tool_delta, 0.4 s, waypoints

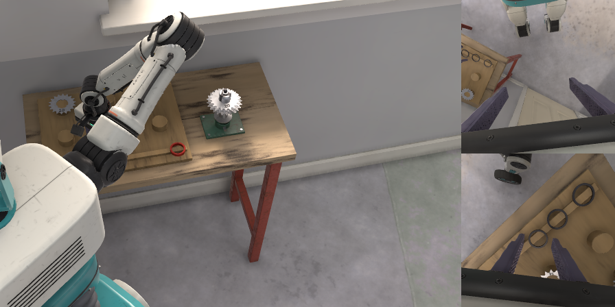R -252 1355 990, 0 100 0, -82 0 58, 57. L -575 1009 756, 0 100 0, -61 0 -79, 128. Camera 1403, 6 80 60, 100 -7 0

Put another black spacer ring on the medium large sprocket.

R500500514500500500500 L500500500
